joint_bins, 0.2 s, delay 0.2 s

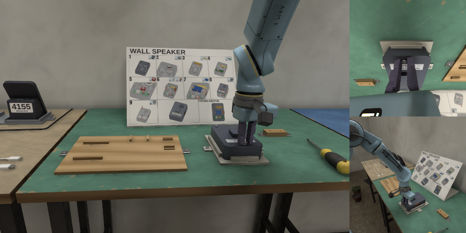R joints 1 32 -13 114 0 42 -30, 510 -90 862, -1 -1 -100, 4 100 -1, 13. Torso joints 458. Base. Camera 79 264 1091, 89 -34 -31, -35 -94 3

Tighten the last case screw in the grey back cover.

148 127 153 130 106 126 59 46 128 128 128 128
